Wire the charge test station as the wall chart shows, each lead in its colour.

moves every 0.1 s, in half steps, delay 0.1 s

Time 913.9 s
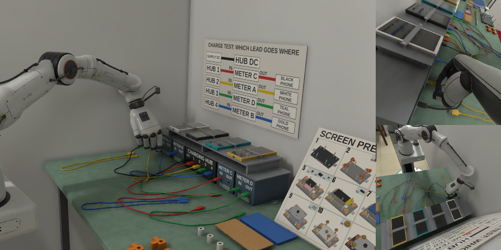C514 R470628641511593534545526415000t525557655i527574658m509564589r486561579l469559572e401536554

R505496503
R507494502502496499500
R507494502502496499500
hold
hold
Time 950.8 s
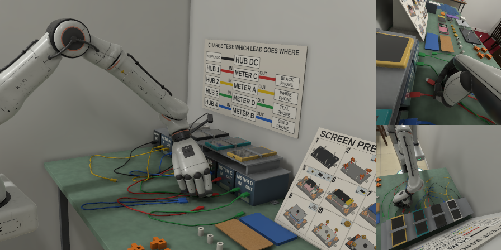C514 R520632543528594519519514403000t524558656i527575657m509561605r486557593l470555584e419510515

R491474496t500506499i500495498
Rt501505497i501495497m500501499r500500499l500500499
Rt502512493i502488493m500500496r500500496l500500497
R500498500t501507496i501493496m500499495l500500496
Rt501509495i502491495m500500495r500500496l501501496
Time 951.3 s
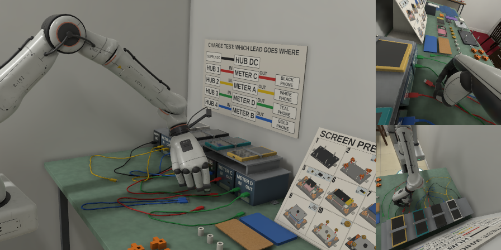C514 R519629542528594519518514403000t524559655i526575657m509561602r486557590l470556582e418508515

Rt501505496i502495496m500500495r500500496l501501496
Rt501502498i501498498m500500495r500500496l501501496
R499498498t500500499i500499499m500500496r500501496l500501497
Rt500501499i500499499m500500496l500500498
Rt500499499i500502499m499500500r499500500l501500500
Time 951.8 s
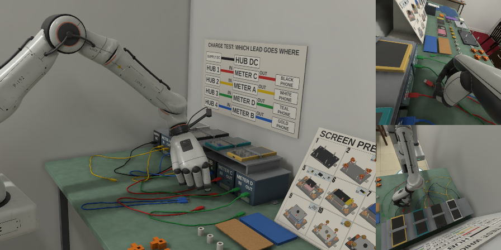C514 R519629542528594519518514403000t524558655i527575657m510562595r486558584l470557576e418508515

Rt500494500i499507500m499500506r499500504l500499502
Rt500490500i499510500m500500509r500499505l500499508
Ri499509501m500500507
Ri499505500r500500503
R500500500t500499500m500501503r500500503
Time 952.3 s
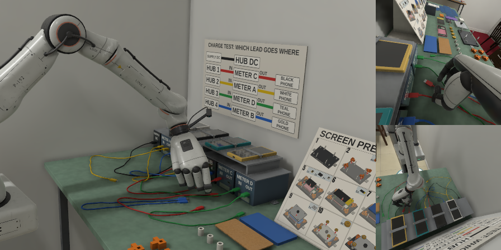C514 R519629542528594519518514403004t524548654i526586657m509561603r486557589l469556584e418508515

R507514502494504502500r500500503
R513528503490508503500t500501500r500500503
R509534504
R502526501498502501500i500499500
R499512498
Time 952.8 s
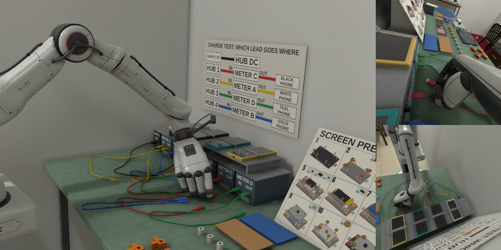C514 R521635543527595513515510402005t524548654i525587657m509562605r486557593l470556584e422514518

R499504498t500501500i500498500
Ri500498500
Ri500497500
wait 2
R498502499t500502500i500497500
Rt500504500i500495500
Rt500504500
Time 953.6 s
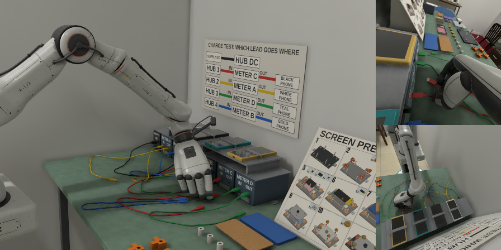C514 R522636543527595513515510402001t524550655i526583657m509562605r486557594l470556584e423515519

Rt500504500i501495500
Rt500499500i500499500
Rt500506497i501493497m500500499r500500499l501500499
Rt501513493i502487492m500499495r500500496l501500496
Rt502518491i503483490
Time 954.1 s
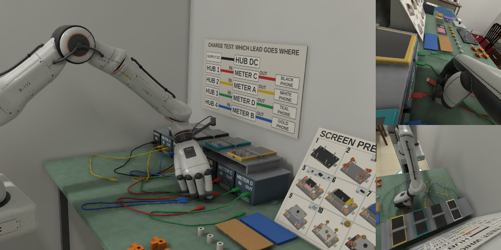C514 R521636543527595513515509402000t525554654i526577656m509562604r486557593l470556584e423515519

Rt502515493i503486493m500500495r500500496l501501496
Rt501512495i501489495m500500495r500500496l501501496
Rt499510495i498491495r500500496
R498490499t500508497i501493497m500500496r500501496l500501497
R496480499499502498500t500510495i500491495m500500496r499501496l500501497
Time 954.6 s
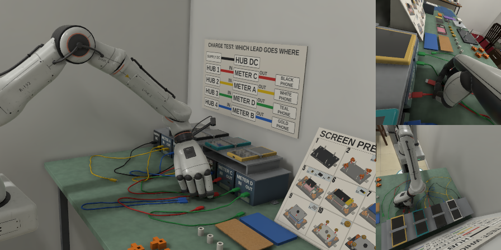C514 R521635543527595513515510402000t525557654i527574656m509562596r487557585l470557577e423514518

R491470498t500507497i501493497m500500496r499501496l500501497
R487468497501500496500t501508496m500500496r499501496l500501497
R489476497m500501497l500501497
Ri502492496r500502498
Rt501510495i502491495m500502498r500502499
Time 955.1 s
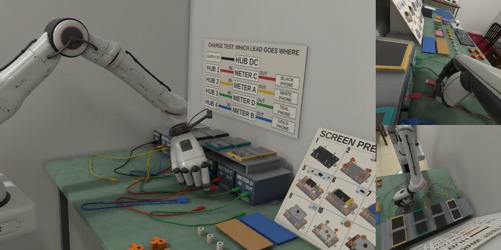C514 R519629542530595513514510401000t525557654i527574656m509562590r486558580l469559573e419510517

Rr500502499
Rr499502499
R500498500500498500500t500508496i500492496
R510492499496486499500
R520488498491474498500
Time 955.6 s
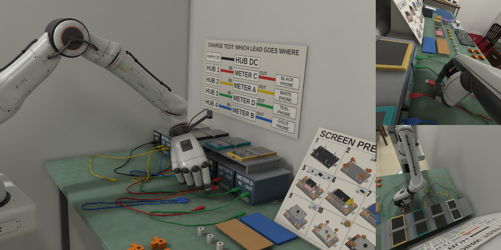C514 R520629543529595513516509402000t525557655i527574657m509564589r485560579l469559572e419510517

R524486497491468496500t501510495i502491495
R525486501490466494500t501512494i502489494
R524490506490468494500t501514493i502488493
R524498510492474494500t501516491i502486491
R514500506496484495500t502517490i503484490
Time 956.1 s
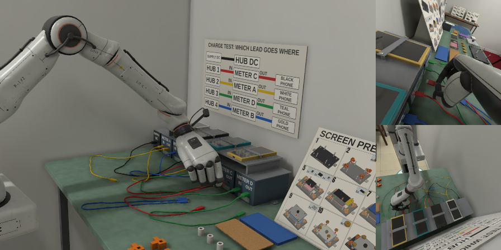C514 R527627543528595513545499411000t525557655i527574657m509564589r485561579l469559572e418509515

R504498501t502519489i503482489
Rt501519489
Rt501516491i502485491r500501499
Rt500512494i501489494m500501499l500501499
R500500500503500503500t500510495i501491495
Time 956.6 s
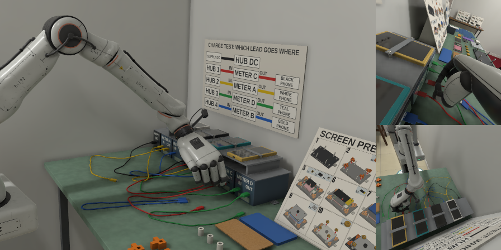C514 R528627544529595513549497413000t525557655i526573657m509564589r486561579l469559572e418509515

R506500498510500507500t501511494i502490494
R510498499515500508500m500500501l501499501
R506496500t501513493i502488493m500499501
R505496503t502514492i503487492
R505498503
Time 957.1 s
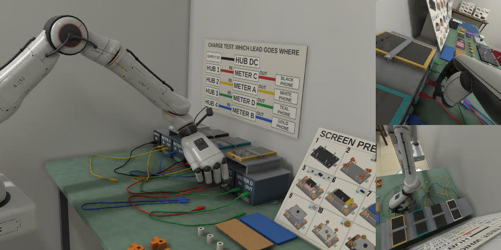C514 R530627545524595520549506413000t525557656i526573657m509564589r486561579l469559572e420509513

hold
Rt502516491i503486491
Rt502518490i503484489
Rt503519489i504482488
Rt502520489
hold
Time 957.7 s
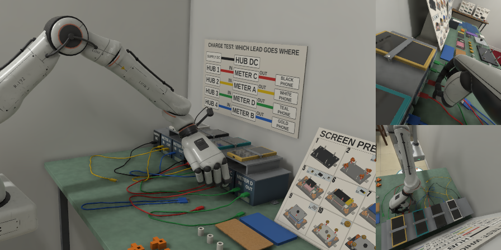C514 R530627545524595520549506413000t525557656i527573657m509564589r486561579l469559572e420509513

R500498500t503520488
R495498497
R495496497
R496496499t503518489i504483489
Rt502514492i503487492m500501499l500501500
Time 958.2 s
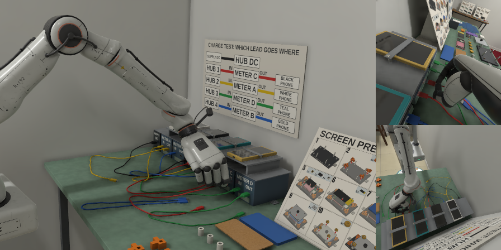C514 R530627545525595520549506413000t525558656i527573657m509564589r486561579l469559572e419509513

Rt501512493i502489493
hold
Ri503488493m500499501l501499500
Rt502513493
Ri502487492
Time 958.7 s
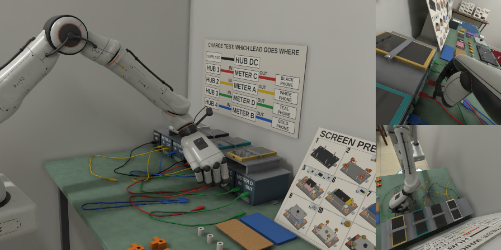C514 R529627545524595520549506413000t525557656i527573657m510565588r486561579l468560572e419509513

R499494502t499512493i497491494
R499494504t500514493i497489494
R498494501t501510495i499492495
hold
hold
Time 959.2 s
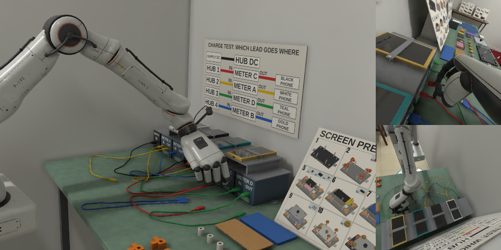C514 R529626545524595520549506413000t524558655i528573657m510564589r486561579l469559572e419508513

Ri502491495
hold
hold
hold
R499498496501502498500i500491494
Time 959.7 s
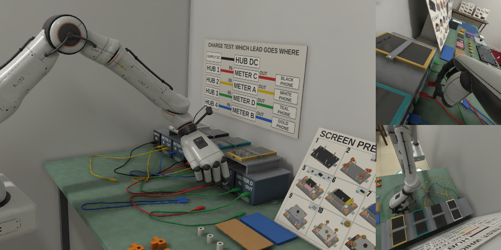C514 R529626545524595520549506413000t524558655i529573657m510564589r486561579l469559572e419508513

R499498496505504495500t502511494
R497496497506504492500i500490494
R497494497506504490500
R496496495504504493500t503512494
R499498496504504493500
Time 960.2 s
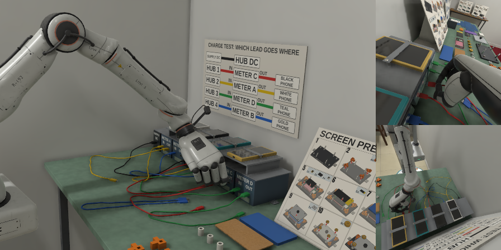C514 R529626545530593523546507412000t522558655i527573657m510564589r486561579l469559572e418507513

hold
R498498499
hold
hold
R502496499
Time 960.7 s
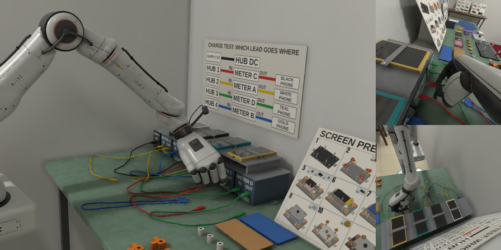C514 R529626544533591524545507411000t522558655i527573657m510564589r486561579l469559572e417506512

R504496499
R504496499
R504498499
R502498499
hold
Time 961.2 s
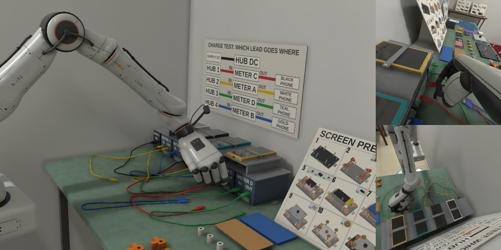C514 R531625544533591524545507411000t522558655i527573657m510564589r486561579l469559572e418507512

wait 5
R498498501
hold
R499498502
R501498504
R501500504
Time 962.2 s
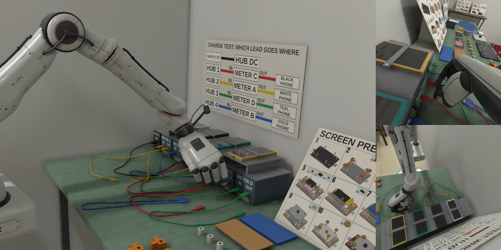C514 R531625545533591524545507411000t522558655i527573657m510564589r486561579l469559572e418507513

R501500504
Rt504513493i503488493
Rt504514492i503487492
Rt503516491i501486491
Rt503517490i498485490r500500501
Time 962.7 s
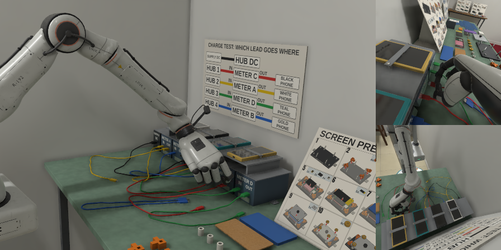C514 R531626546533591524545507411000t524559655i532572657m510564589r486561579l469559572e418507513

Rt505519489i504483488
hold
Rt504509496i502493496m500500503r500499502l501499502
Rt504511495i502491495m500499504r500499503l501499503
Rt504510495i502492495m500500502r500500501l501500502
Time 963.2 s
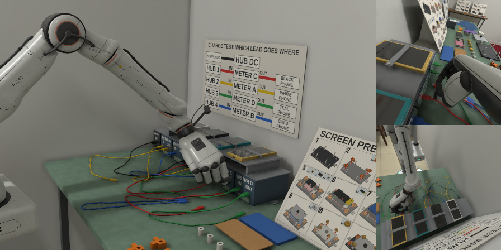C514 R531626546533591524545507411000t522558655i527573656m510564590r486560581l469558573e418507513

Rt503507496i501494496m500501496r500501497l500501498
Rt502504497i500497498m500501496
Rt501501498i499500499m500501496r499501497l500501497
R497498497500502500500t501500499i500501500m500500499l500501499
R482498488497506505500t501498499i500503500m500499503r500499502l501499502
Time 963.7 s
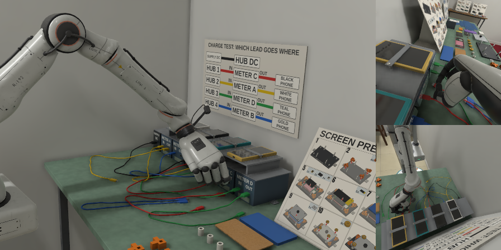C514 R531626546533591524545507411000t523557654i527574656m510564587r486561578l468560571e418507513

R464500481495510512500t501493500i499508500m500497510r501497508l501498504
R457502479496512514500t501490500i499511500m499500512r501496512l501498509
R461502480496512514500i499509501m499499513r500498508l501498507
R476502488496506509500t500496500i499504500
Rm500499505r499500503l500500502
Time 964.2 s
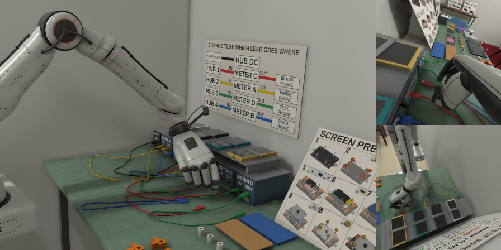C514 R522626541526595517536507407005t524547654i526586657m509562603r486558590l469556580e416506513

R498500499499500502500t500501501l500500502
Rr500500503l500500502
Rr500500502l501500502
R500500500l501500502
R511510503
R524524506498502499500l500499501
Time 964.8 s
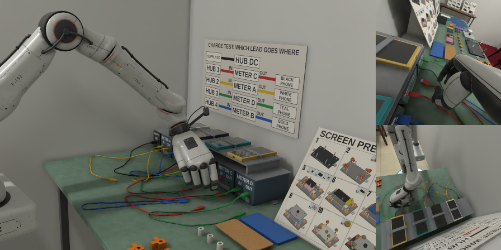C514 R522627541525595517536507407004t524548655i526586656m509561605r486557593l469557583e417506513

R524532506
R518532505l501499501
R509524502t501501499
R502518499i499499500
R498512499i499498501
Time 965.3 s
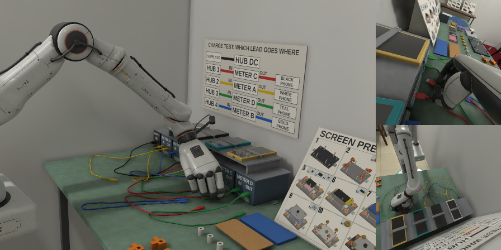C514 R527634542525595515535506406004t523548655i526586656m509561605r486557594l470555584e423513516

Rt501501500i500498500
Ri500497500
hold
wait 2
R496502499t500502500i501496499
Rt500504500i501494500
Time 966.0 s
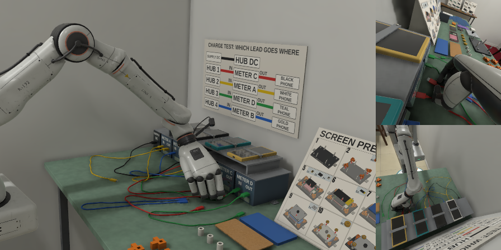C514 R527636542526595516535506407002t525549654i525584657m509561605r486557594l470555585e423514517

hold
Rt499504500i500495500
Rt499504500i500495500
Ri500495500
Rt500505499i501494499
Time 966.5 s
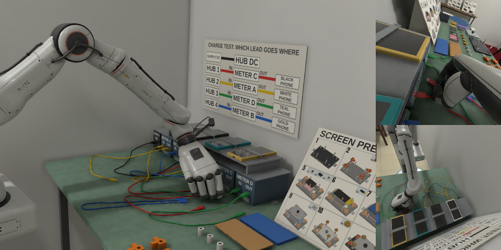C514 R527636542526595516535506407000t524553655i526577657m509561605r486557594l470555585e423514517

Rt500505499i500500499
Rt500505499i500501499
R498492499t500504500
R498482499t500504500
R495472497499500498500t500504500
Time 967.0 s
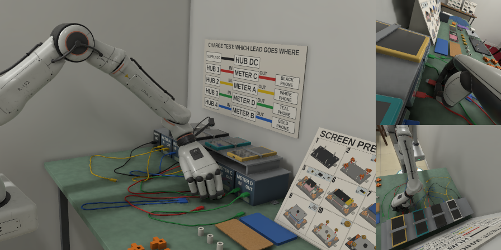C514 R527635542526595516535506406000t524558655i526577657m509562605r486557594l470555585e422513516

R491466496t500505500
R493476498501500498500t501504497i501495497m500500499r500500499l500500499
R498490499t502508495i502490495m500499495r500500496l500500496
Rt502508495i502489495l501501496
Rm500500495r500500496l501501496
